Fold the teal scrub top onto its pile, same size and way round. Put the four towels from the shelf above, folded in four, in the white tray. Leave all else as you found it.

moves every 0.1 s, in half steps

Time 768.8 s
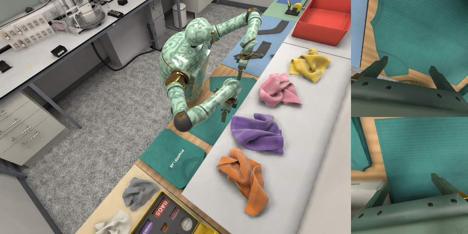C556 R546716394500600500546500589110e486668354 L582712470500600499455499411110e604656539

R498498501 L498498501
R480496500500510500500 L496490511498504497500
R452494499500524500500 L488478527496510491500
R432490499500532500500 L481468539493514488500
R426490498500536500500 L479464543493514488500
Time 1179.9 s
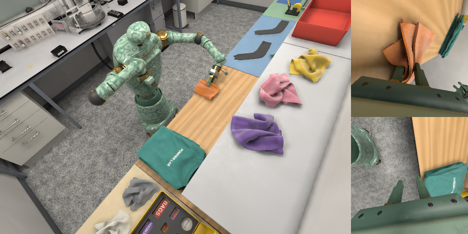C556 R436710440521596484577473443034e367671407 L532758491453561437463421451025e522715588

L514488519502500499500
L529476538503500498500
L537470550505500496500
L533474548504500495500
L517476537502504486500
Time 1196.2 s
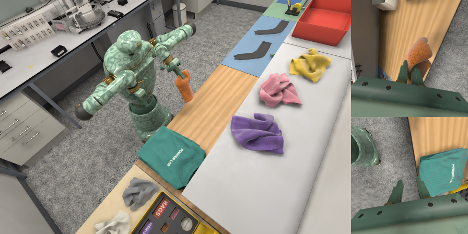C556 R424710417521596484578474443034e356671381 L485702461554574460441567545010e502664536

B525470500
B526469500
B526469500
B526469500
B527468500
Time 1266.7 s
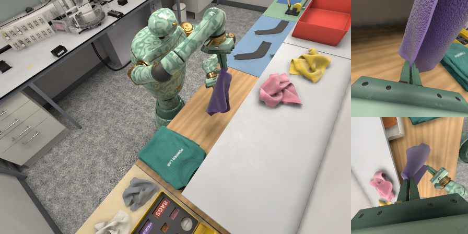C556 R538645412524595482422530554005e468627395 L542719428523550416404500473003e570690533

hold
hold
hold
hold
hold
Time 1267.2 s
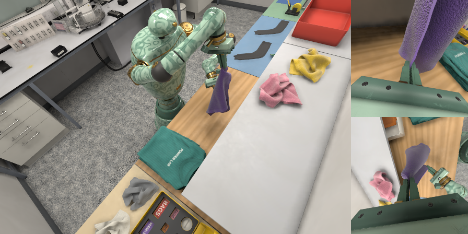C556 R538645412524595482422530554005e468627395 L542719428523550416404500473003e570690533

hold
hold
hold
L501498504502502499500
R491504504 L514490525510510500500
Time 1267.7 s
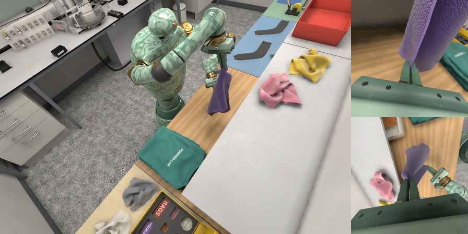C556 R538645412524595482422530554005e468627395 L542719428523550417404501474003e570690533

R483512508 L526480548518520501500
R480516510 L530474560522524503500
R478516511 L529474563522526503500
R480514510 L529474563522526503500
R480516510 L531472562524526502500
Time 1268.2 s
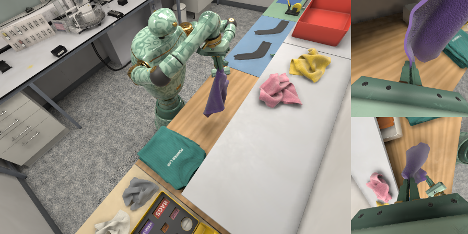C556 R534649414525595482422530554005e466630391 L548714441508563423400502492003e572672552

R480520510 L526468558526524501500e489430548
R479524508500500503500 L520466550524522499500
R476526508 L513466545526522498500
R475528506501498502500 L512466543526524495500
R476528505501498502500 L511464542526524495500
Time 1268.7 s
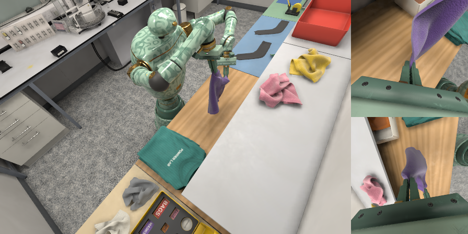C556 R528656417524595482421530553005e464634386 L554705456493580440401502515003e570659560

R476528505502498503500 L509464543526522495500
R476528508 L511462544526522495500
R476528508501498504500 L512462543525522494500
R478530507 L510464540526522491500
R479530508502500503500 L506466538525520486500
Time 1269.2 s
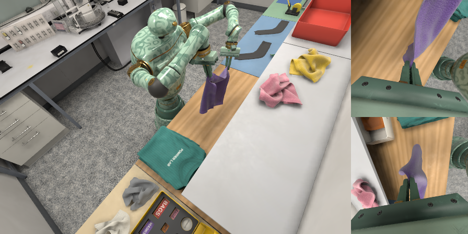C556 R523663418522596483419527552005e462639382 L557696466488590458405502532003e568651560

R482532509502500503500 L503468535524516482500
R482532509502498503500 L503468530520514477500
R482534509504498505500 L500470527519514476500
R482534509504500505500 L499470526519514476500
R483532510504500505500 L499470526519512476500
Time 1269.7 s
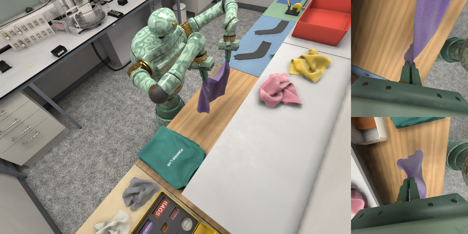C556 R518673421519597486418524552005e462646379 L558687475502598479413512547003e566641557

R481532512 L500468527518512474500
R481532512501500504500 L500468527518514474500
R483532508502500506500 L499470526518512477500
R489520506 L499480516512508486500
hold
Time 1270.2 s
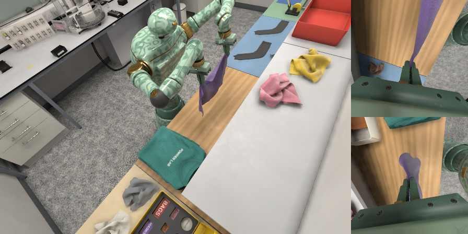C556 R514681423516598487417520552005e462651378 L558681481520598492421521558003e562632555

hold
hold
hold
hold
hold
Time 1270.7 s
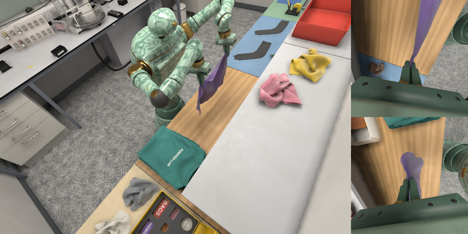C556 R514681423516598488417520552005e462651378 L558680481521598493422521559003e562632555

hold
hold
hold
hold
hold
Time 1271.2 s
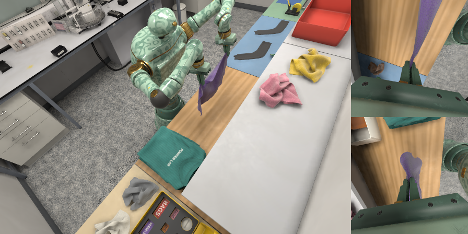C556 R514681423516598488417520552005e462651378 L558680481521598493422521558003e562632555

hold
hold
hold
hold
hold
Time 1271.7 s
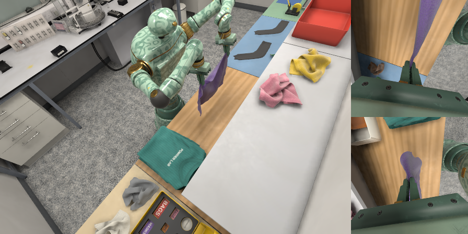C556 R514681423516598488417520552005e462651378 L558680481521598493422521558003e562632555

hold
hold
hold
hold
hold
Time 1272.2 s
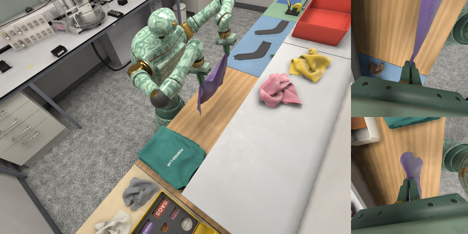C556 R514681423516598488417520552005e462651378 L558680481521598493422521558003e562632555

hold
hold
hold
hold
hold
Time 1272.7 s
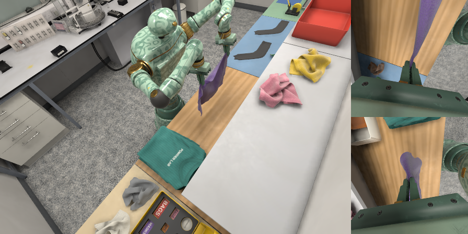C556 R514681423516598488417520552005e462651378 L558680481521598493422521558003e562632555

hold
hold
hold
hold
hold
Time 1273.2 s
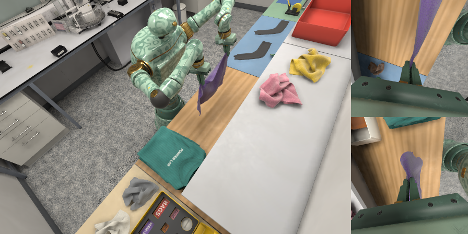C556 R514681423516598488417520552005e462651378 L558680481521598493422521558003e562632555

hold
hold
hold
hold
hold
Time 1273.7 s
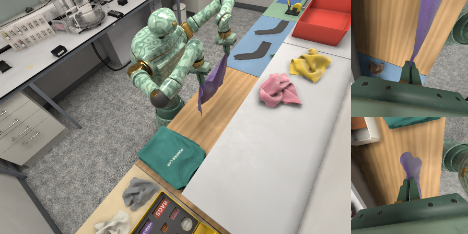C556 R514681423516598488417520552005e462651378 L558680481521598493422521558003e562632555

hold
hold
hold
hold
hold
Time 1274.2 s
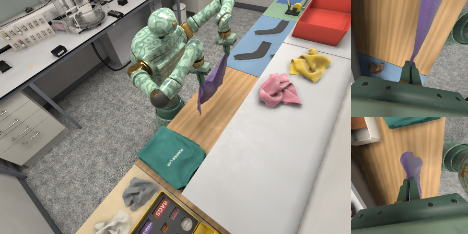C556 R514681423516598488417520552005e462651378 L558680481521598493422521558003e562632555

hold
R499500498
R499500496 L500500497 B499501500
R502500493 L501500492 B497502500
R503498490 L503498490 B495503500
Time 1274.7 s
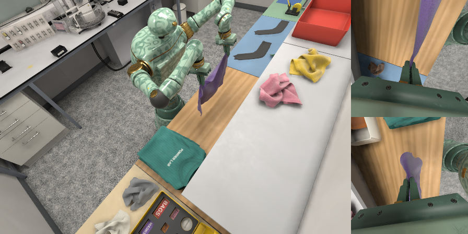C556 R514681422516598488417520552005e461651378 L558680481521598493422521558003e562632555

R503498488 L503498488 B494504500
R504498485 L504498485 B493505500
R506498481 L506500481 B491506500
R507498480 L506500478 B490507500
R508498477 L506498475 B489507500
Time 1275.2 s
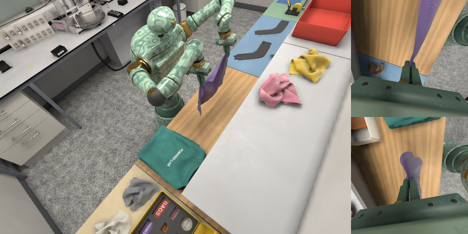C556 R514681423516598488417520552005e457651381 L558680481521598493422521559003e561632555

R508500474 L508498474 B488507501
R508500471 L508500471 B487508501
R508498471 L508498471 B487509500
R510498473 L511498472499502498500 B487509500
R510498470 L510500470 B486509500
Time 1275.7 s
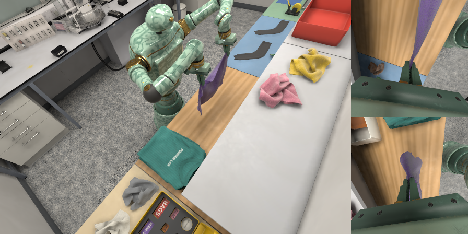C556 R514681423516598488417520552005e452651387 L558680481521598493422521559003e559631556

R511500467 L509500468 B486510500
R509498468 L509498468 B486510500
R510498470 L511500472 B486509500
R510500473 L511500472 B487508501
R508500471 L508498471 B488508501
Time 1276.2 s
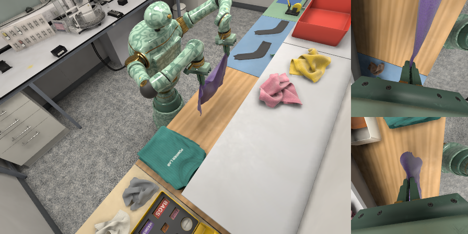C556 R514681423516598488417520552005e447651395 L558680481521598492422521559003e556632556

R510500473 L508498471 B488508500
R509498476 L509500476 B489508500
R504498479 L507500480 B490507500
R506498481 L506498481 B491506500
R504500482 L504498482 B492505500
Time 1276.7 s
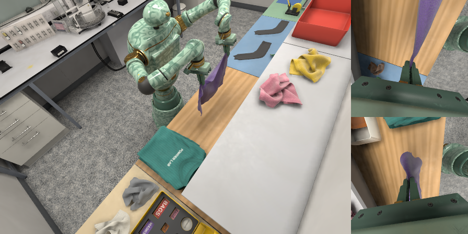C556 R514681423516598488417520552005e444651401 L558680481521598492422521559003e554633557

R504500485 L504498485 B494504500
R503500490 L503500490 B495503500
R502500493 L502500493 B496502500
R500498497
hold
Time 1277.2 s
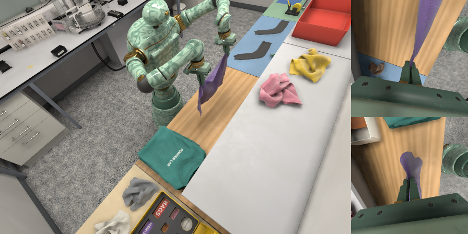C556 R514681423516598487417520552005e443651403 L557680481521597492422521559003e552633557

hold
hold
hold
hold
hold
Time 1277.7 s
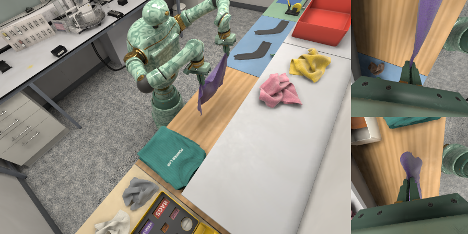C556 R514681423516598487417520552005e443651403 L557680481521597492422521559003e552633557

hold
R500500500 L500502500
R500512500e500508497 L500512500e506516498
R500532500e501520494 L500530500e512536496
R502548499501500502500e502534489 L502546499e515548496
R502552499e503540488 L502554499501500502500e516552495
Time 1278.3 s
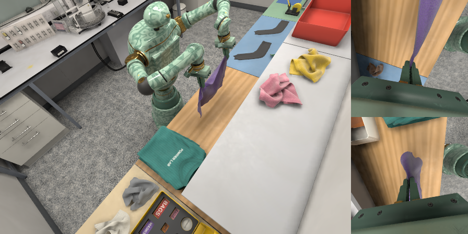C556 R514686423516598487417520552005e443655402 L558685481521597492422521559003e554639556

R498546501e503540488 L500548500e515548496
R496536501e502536489 L497538502e513542498
R495526504e503528490 L495524504e508532501
R497508502 L497508502499500498500e504516502
L498498501
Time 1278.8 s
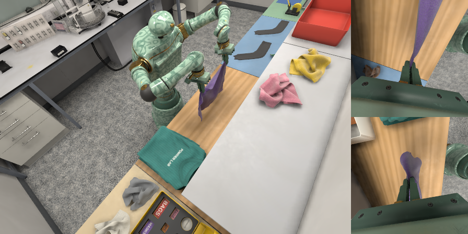C556 R514696423515598488417520552005e443664399 L558696481521598493422521559003e557649556

hold
hold
hold
hold
hold
